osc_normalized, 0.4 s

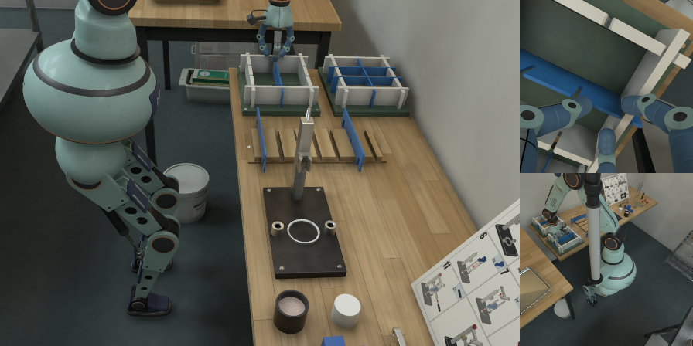R 412 155 873, 0 -5 -100, 10 99 -5, 33, tips 0 -24 146, 21 13 147, -21 13 147. Base. Camera 156 -1203 1556, 14 76 -64, 99 -12 7

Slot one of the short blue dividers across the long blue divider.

[-0.122, -0.576, 0.049, 0.018, -0.011, -0.631, 0.55, 0.000, 0.000, 0.000, -0.005, -0.008, -0.006, 0.000, -0.001, 0.000, 0.000, 0.000, 0.000]
